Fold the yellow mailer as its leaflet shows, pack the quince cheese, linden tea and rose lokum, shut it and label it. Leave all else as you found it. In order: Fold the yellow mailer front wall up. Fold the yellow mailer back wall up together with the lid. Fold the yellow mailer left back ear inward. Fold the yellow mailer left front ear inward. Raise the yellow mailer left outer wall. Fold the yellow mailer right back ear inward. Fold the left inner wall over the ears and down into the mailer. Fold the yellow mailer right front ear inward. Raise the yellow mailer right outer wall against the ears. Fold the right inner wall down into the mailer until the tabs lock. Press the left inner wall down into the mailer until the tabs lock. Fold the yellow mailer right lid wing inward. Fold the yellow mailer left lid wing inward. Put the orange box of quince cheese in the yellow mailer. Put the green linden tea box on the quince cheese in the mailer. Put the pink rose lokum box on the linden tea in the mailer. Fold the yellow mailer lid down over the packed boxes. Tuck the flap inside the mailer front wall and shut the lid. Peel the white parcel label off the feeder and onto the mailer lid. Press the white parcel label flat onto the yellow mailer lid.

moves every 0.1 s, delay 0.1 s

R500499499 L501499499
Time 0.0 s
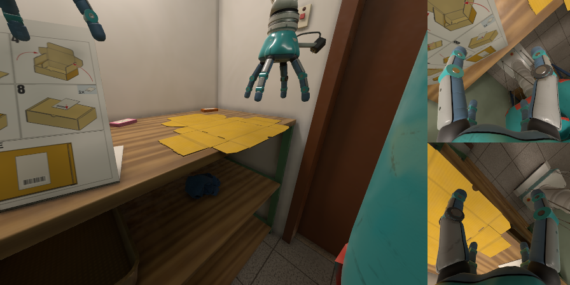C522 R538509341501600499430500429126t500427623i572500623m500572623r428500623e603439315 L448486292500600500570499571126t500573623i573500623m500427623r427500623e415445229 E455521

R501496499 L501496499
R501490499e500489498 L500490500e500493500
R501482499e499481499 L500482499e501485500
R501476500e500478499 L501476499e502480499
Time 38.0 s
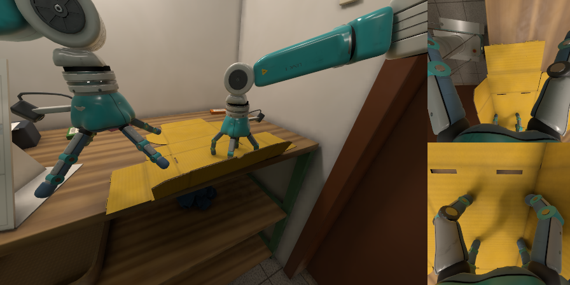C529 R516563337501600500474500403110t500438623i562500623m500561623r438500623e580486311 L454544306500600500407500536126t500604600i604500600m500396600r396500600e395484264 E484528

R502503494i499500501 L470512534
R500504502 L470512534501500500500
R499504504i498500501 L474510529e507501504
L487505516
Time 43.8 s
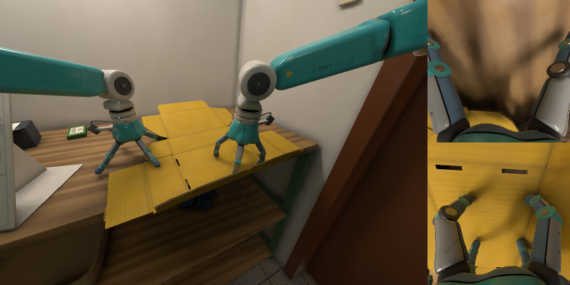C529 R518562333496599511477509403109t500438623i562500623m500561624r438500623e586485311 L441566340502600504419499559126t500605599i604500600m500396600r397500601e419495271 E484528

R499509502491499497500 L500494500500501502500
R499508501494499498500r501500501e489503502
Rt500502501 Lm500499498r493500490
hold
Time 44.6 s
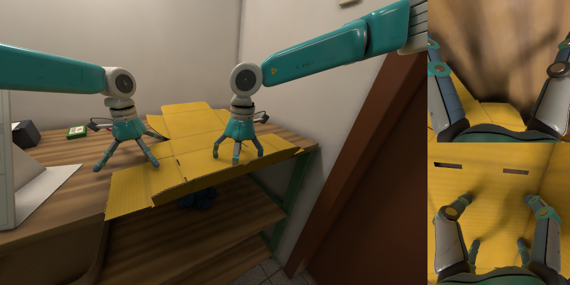C529 R518563334500600502476502403111t500437623i561500624m500561624r438500623e583484311 L441564340499600503420497560126t500605599i604500600m500398602r395500599e419494271 E484528

R500511498 L501498501r493500489
R500512498i495500501 L502499505502501499500
Ri495500501 L503499510504503499500
L503499512505503499500
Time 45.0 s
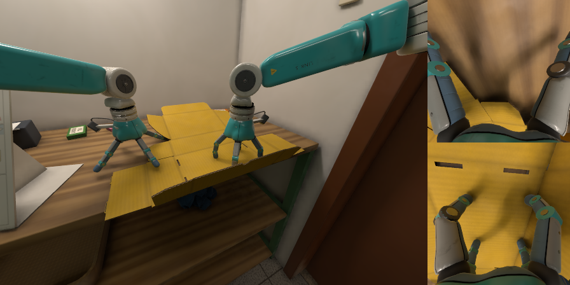C529 R518563334500600502476502403111t500437623i562500623m500562624r438500623e583485312 L441565341500600505420497561126t500605599i604500600m500398602r395500599e420495272 E484528

R501511497498498500500t500503500 L504499512505503500500
Rt500504500 L504499512505503500500
Rm500501499r501500500 L505499511505503499500
Rm500502499 L506499512505503499500r492500488
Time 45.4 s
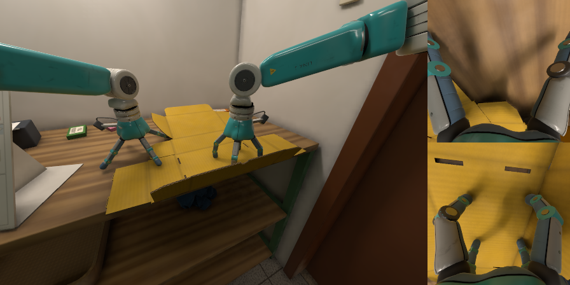C529 R517563334499600502475502403110t500437623i563500623m500560624r438500623e583485311 L442565345500600510423493563126t500605599i604500600m500398602r396500600e423495272 E484528

Ri493500501 L506500511504503500500m500497496
Ri492500501m500504499 L505499508503502500500m500497496
Ri491500502 Lr491500487
Rm500506500 Lr491500486
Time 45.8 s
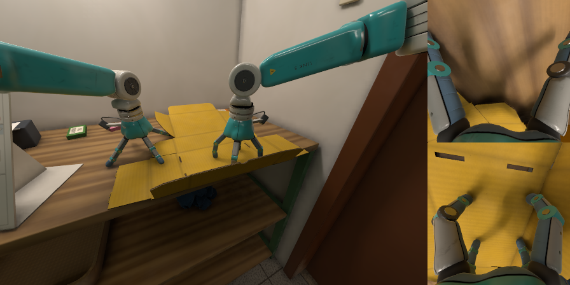C529 R517563334499600502475501403107t500438623i564500622m500558623r438500623e582485311 L442566349501599514425491566126t500605599i604500600m500396600r396500600e428495273 E484528

Rt500504502i491500502m500507500 Lm500498497
Ri490500502 L503498501502501500500r491500486
R502512496497497499500i490500502m500508499 L501495503503504501500m500497497
R502513496496497498500t500504501m500509499 L499491505504507502500
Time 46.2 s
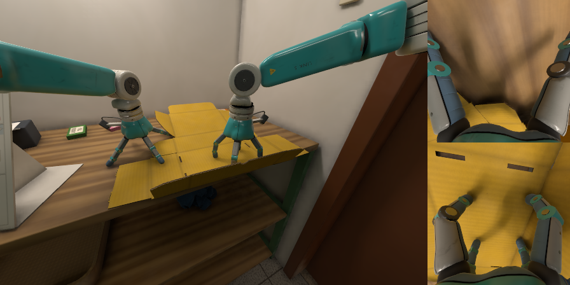C529 R517563334500600502475502403107t500438623i562500623m500558623r439500623e583485311 L443565349501599515425491566126t500605599i604500600m500395599r396500600e427495273 E484528

R502513495496498499500r499500500 L499489507506508502500r491500485
Rm500510499 L500489509507508500500m500498497
Rm500511498 L501489509506508499500m500499498r491500485
L503488509506508498500r491500485
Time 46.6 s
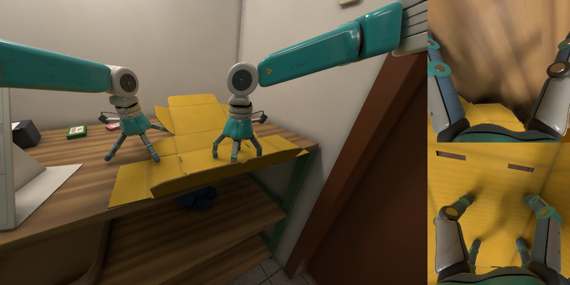C529 R517563334501600500475500403107t500438623i561500623m500558624r439500623e581485312 L441562352500598521433484572126t500605599i604500600m500396600r396500600e423494272 E484528

Rm500512498 L504488508505508498500r491500484
Ri493500501m500513497 L504489507504507499500e497493501
Ri494500501 L504492505503505499500
Rm500514497 Lr491500484
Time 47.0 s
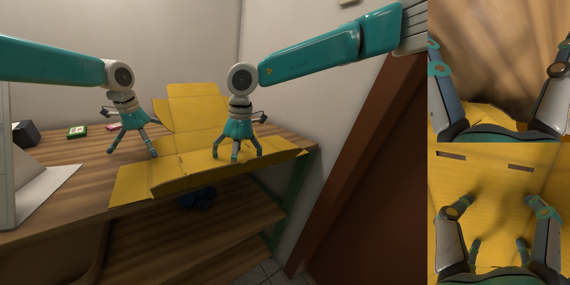C529 R517563334501600499475500403107t500438623i561500623m500559624r439500623e581485312 L442558355504596527441480578126t500605599i604500600m500398602r395500599e421492272 E484528

Rr499500500
Rm500515496 L502498499r491500484
Rm500516496 Lr491500484
Ri495500501 Lr491500484
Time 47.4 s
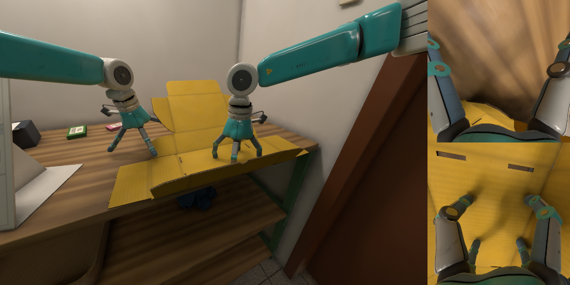C529 R517563334501600499475500403107t500438623i561500623m500559624r439500623e581485312 L442558356505596529442480579126t500605599i604500600m500398602r395500599e421492272 E484528

Rt500507500i493500501m500504499r504500500 L502498500r491500484
R502513496t500513500i487500500m500491500r512500500 L502496500499501500500r491500483
Ri488500500m500490500 L502495499499502501500r491500483
R501512497i487500501m500488500r514500501 L503494499499502501500r491500483
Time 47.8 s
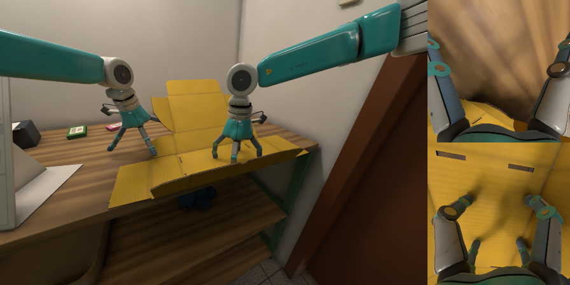C529 R517563334501600499476500403106t500439623i560500623m500558623r440500622e581485312 L442557356505596528442480579126t500605599i604500600m500398602r395500599e421491273 E484528

R500512498t500512501i486500501m500488500r514500501 L503494499499502501500r491500483
R500512499t500512501i486500501m500487500r515500501 L503495499499502501500
R500513500t500499501m500487501 L502495499499502501500
R500513500i486500501m500488501r514500501 L503495500499502500500
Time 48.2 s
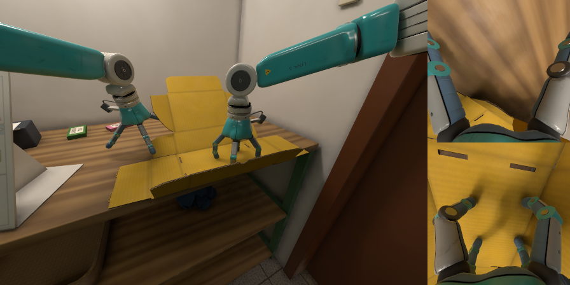C529 R517563335501600499476500403091t500445623i555500623m500549623r446500622e580485312 L442555355504596526445480581126t500605599i604500600m500398602r395500599e421490273 E484528

R500513500i486500501m500494501r513500501 L503495500499502500500r490500483
R500513501i487500500m500495500r513500500 L502495500499502501500r490500483
R500513502m500495500 L502495500498503501500r490500483
R501513503m500495500r507500501 L502495500r490500483
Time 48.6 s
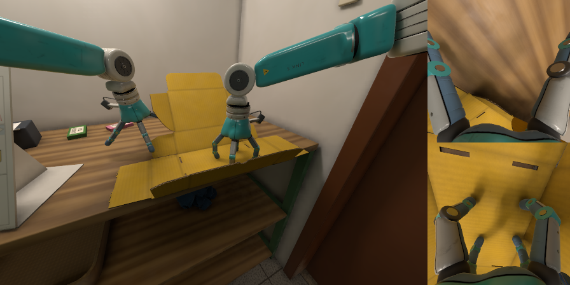C529 R516563335501600499477499403090t500443623i550500623m500546623r451500623e580485312 L442553355503597524447481583126t500605599i604500600m500398602r395500599e422489274 E484528

R501513503i494500501m500495500r506500501 L503496500499502501500r490500483
Ri494500501r506500501 L502496500499502501500r490500482
R501513503m500495500 L502496500499502501500r490500482
Ri494500501m500496500r505500501 L502496500499502501500r490500482
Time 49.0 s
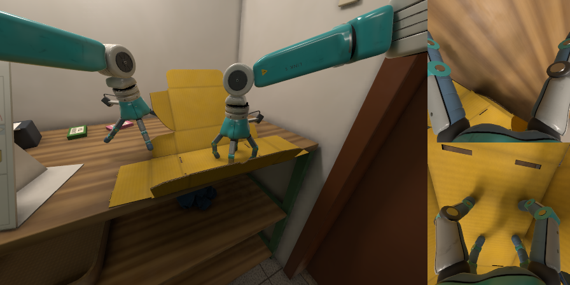C529 R515563336501600499477499403088t500442623i550500623m500543623r454500622e579486312 L443551355503597523449482584126t500605599i604500600m500398602r395500599e423488274 E484528

Rr505500501 L502496500499502501500r490500482
Ri494500501m500497500r505500501 L502497500499502500500r490500482
Lr490500482
Rt500507500i497500501r502500501 Lr490500482
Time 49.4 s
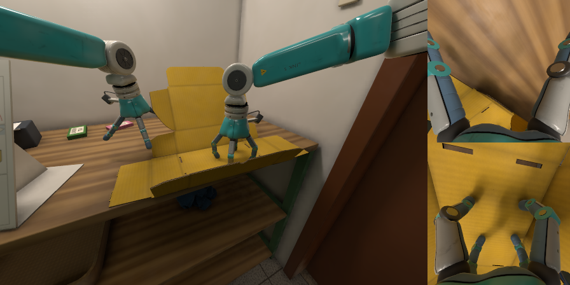C529 R515563336501600499477499403087t500441623i551500623m500542623r454500623e579486312 L443550354502598522451482585126t500605599i604500600m500398602r395500599e423487274 E484528

Rt500517499i483500499m500485497r516500498 Lr490500482
Rt500527498i469500495m500472492r529500494 Lr490500482
R503513503499501500500t500533495i459500490m500465486r538500488 Lr490500482
R501512502498502500500t500531494i462500489m500474489r532500488 L501498500499501500500r490500482
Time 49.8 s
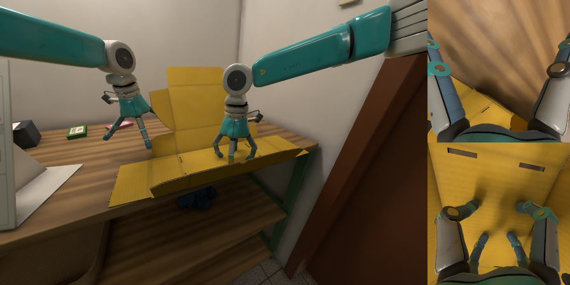C529 R516563338501600501476501403051t500454622i529500620m500519617r477500618e578485312 L443550354503598522451482585126t500605599i604500600m500398602r395500599e423487274 E484528

R499511499496502500500t500506501i511500503m500521506r483500505 L502490497497505502500r490500482
R497510499496502501500 L503482493495510503500r490500482
R497509498496502501500t500490505i525500508 L504482492495510502500r490500482
Rt500490504i515500503m500517503r483500503 L502491496497506501500r490500482
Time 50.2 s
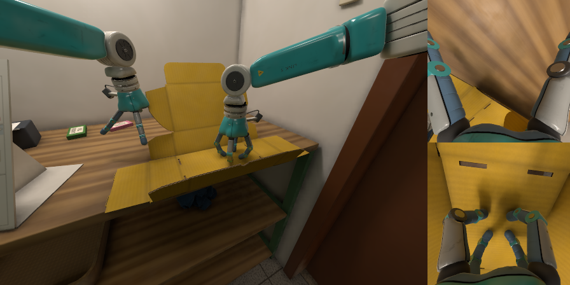C529 R515563340501600500472500404050t500466621i531500621m500530621r471500621e577486312 L444545352502599516461486591126t500605599i604500600m500398602r395500599e424484275 E484528

R500512498t500490504i513500503m500514503r485500503 L501497500r490500482
R501500501500500500500t500490503i512500502m500512502r487500502 L501500501500499500500r490500482
Ri511500502m500510502r488500502 Lr490500482
Rt500493501i505500500m500507500 Lr490500482
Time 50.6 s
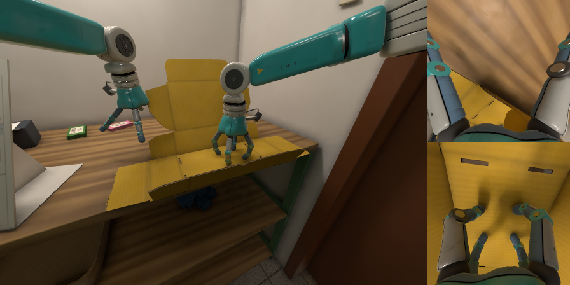C529 R515562340501600501472501404071t500458625i543500624m500542624r457500624e577485312 L444545352502599516461486591126t500605599i604500600m500398602r395500599e424484274 E484528

Ri499500500 Lr490500482
Rt500497500i498500500m500503500r498500500 Lr490500482
R500504499499500500500t500498500i496500500m500498500r499500500 L500497498499502500500r490500482
R500511499497500500500t500499500m500495500r501500500 L502492495497506501500r490500482
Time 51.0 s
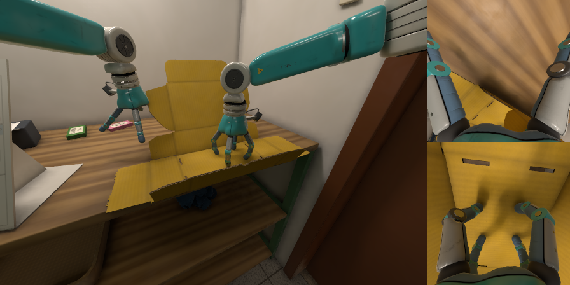C529 R514563340501600500471501404076t500457624i543500623m500546623r455500624e577485312 L444545352502599515462487592126t500605599i604500600m500398602r395500599e424484274 E484528

R500517499496501500500t500500499i495500500m500494500r502500500 L504486491495511502500r490500482
Rt500501500r503500500 L505485488493513502500r490500482
Rt500501500i494500500r503500500 L506487489492513501500r491500482
R501517498t500502500i493500500m500497500r504500500 L505491494r491500482
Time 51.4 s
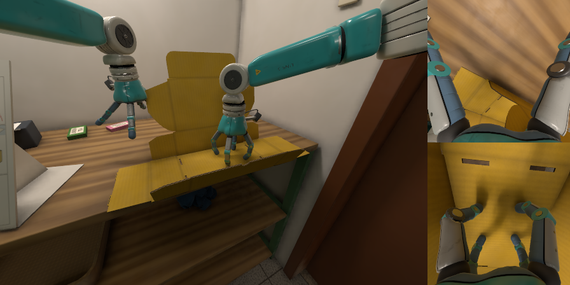C529 R514563341501600499470500405072t500457623i544500623m500542623r456500623e576486313 L445541348500600507476493597126t500605599i604500600m500398602r395500599e424482275 E484528

Ri491500500m500497500r505500501 L504495498498503500500r491500482
Rt500503501i490500500m500496500 Lr491500482
Rr506500501 Lr491500482
R501516497499499501500t500504501i489500500m500495500r507500501 L503498498499502498500r491500482
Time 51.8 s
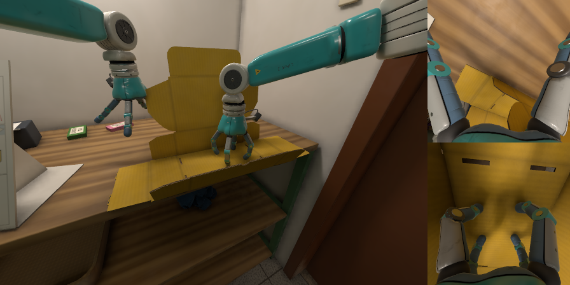C529 R514563341501600499470500405071t500457623i544500623m500541623r456500623e576486312 L445540346500600505479496598126t500605599i604500600m500398602r395500599e425481275 E484528

R502514496504498503500t500505500i488500499r508500500 L505501487497504493500r491500482
R502511495510497506500i487500500r509500500 L507503477495505490500r491500482
R503509494515497508500t500502500m500496500r503500500 L507501472496502495500r491500482
R504508494518497510500t500499500i486500501r498500500 L508499472498500501500r491500483
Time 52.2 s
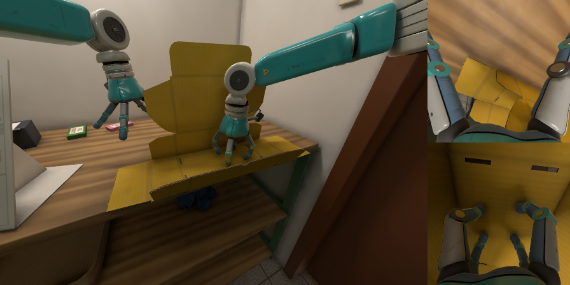C529 R515562340495599513473511404064t500462623i543500622m500539622r464500623e583484312 L448540338509600500483501599126t500605599i604500600m500398602r395500599e413483272 E484528

R504509494518497511500i485500500 L509500473500499503500r491500483e478498493
R503509494518497512500m500499501 L509501474500498503500r491500483
R503509494519498512500m500501502 L509503475499498503500r491500483
R504509496519498511500i496500502m500504503 L510505475499498503500r491500483
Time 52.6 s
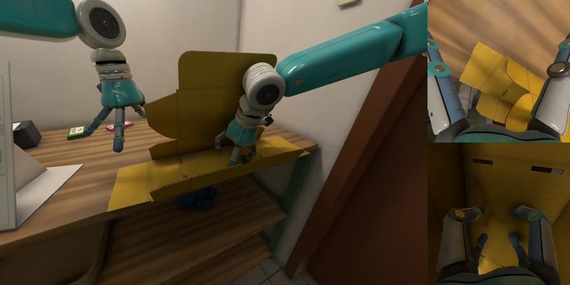C529 R515561337478590538473532409059t500460624i529500621m500533620r461500623e594486309 L452541326504600500480501598126t500605599i604500600m500398602r395500599e405483269 E484528

R505508497518498510500i502500502m500507504 L510506477500498503500r491500483
R506508498516498509500i505500503m500510505 L509507479500498503500r491500483
R505508499513498507500i508500502m500512505 L509508481r491500483
R505509501509498504500i511500502m500514505 L509509482499499501500r491500483
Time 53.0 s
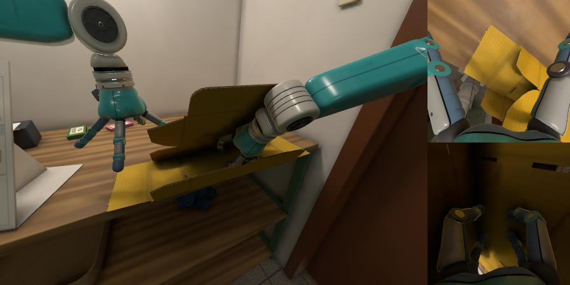C529 R515560335464575555471547417055t500462624i527500622m500530621r461500623e602493304 L456544317501600501475499597126t500605599i604500600m500398602r395500599e402484268 E484528

R504510502505498501500i513500502m500517504 L509512482499499501500r491500483
R503510503503499499500t500496499i516500502m500520504 L509513484499500501500r491500484
Rt500494499i519500502m500522504 L508514486r492500484
Rt500493499i522500502m500525504 L507513489r492500484
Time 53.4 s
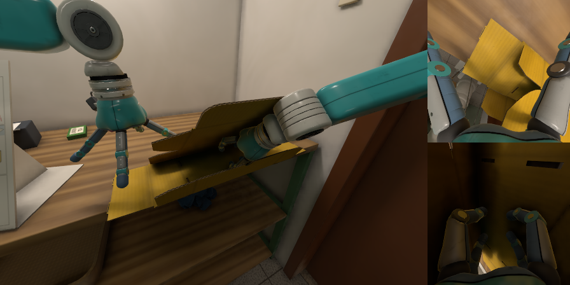C529 R516560335460572556471548417049t500466623i526500621m500528621r461500623e604495303 L458546311503600502470499595126t500605599i604500600m500398602r394500598e400487266 E484528

Rt500491500i525500503m500528504 Lr492500485
Rt500489500i528500503m500531504 L503507497r492500485
Rt500488499i531500502m500533503 L497496507r492500485
R502509505498500495500t500488499i533500502m500536502 L491487518498505505500r492500485
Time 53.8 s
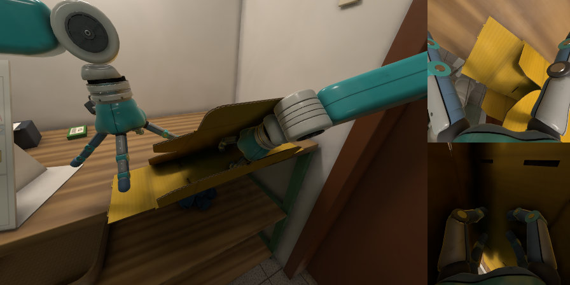C529 R516560335460572557471549418054t500461623i528500621m500529622r461500623e604495303 L458546312504600501470500595126t500605599i604500600m500397602r395500598e400487266 E484528

R499511508488500489500t500491499i534500501m500537501e479483514 L486484528499504502500r492500485
R496514508478500483500t500499500i531500500m500536499 L483487533500503498500r492500485e507490505
R495514509474500481500t500505501i531500500m500536499e462481517 L482492533500502496500r492500485
R495515508473500482500t500506501i530500499m500536498e461500512 L483496533500500496500r492500485
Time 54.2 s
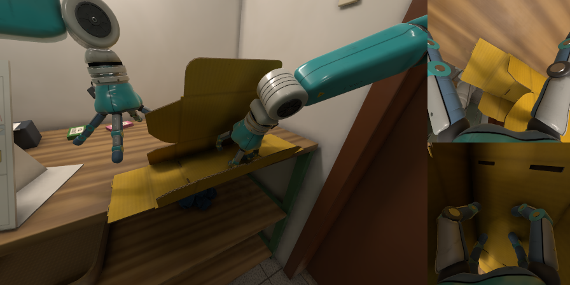C529 R515560338477591535480531407069t500455623i540500622m500538623r461500623e593483309 L451541324507600500473502596126t500605599i604500600m500397602r395500599e403483268 E484528

R497517505473500482500 L484500531500496498500r492500485
R498519503474500482500t500502500m500529497 L485503527500491500500r492500485
R499517499482500488500t500501500i516500499 L486507522499486502500r492500485
Ri508500500m500517498 L488509518499482505500r492500485
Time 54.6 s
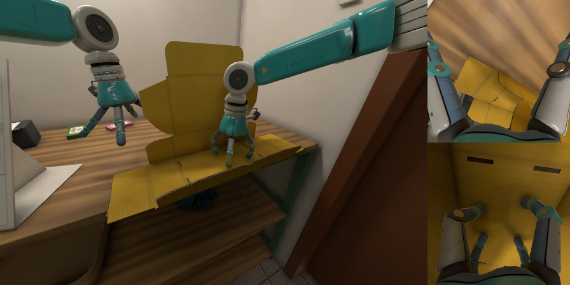C529 R513563340500600500483500401089t500460623i559500622m500562623r461500623e576484312 L444542336509600500461503592126t500605599i604500600m500397602r395500599e410484270 E484528

R503510495499500500500i498500501m500493501 L481513513499483507500r496500494
Ri482500501m500477502 L471517509500487506500r499500498
Ri478500502m500474502 L475513504500492504500r499500499
Rt500502500i475500501m500479500 L490505501r500500499
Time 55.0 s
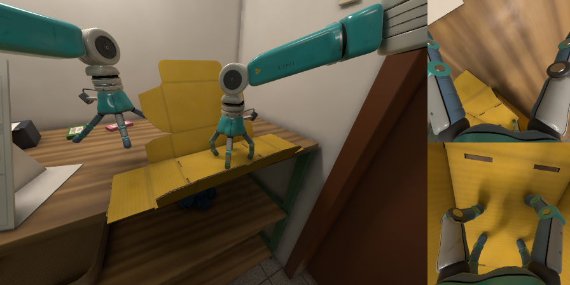C529 R513563340500600500483501401084t500458623i557500622m500556623r460500623e576485312 L434549340501600500443501583126t500605599i604500600m500397602r396500600e413486272 E484528

Ri475500500m500480499 Lr499500499
R501510498t500503500i475500499m500482499
Rt500503500i474500498m500486499
Ri475500498m500498500 Lr498500497
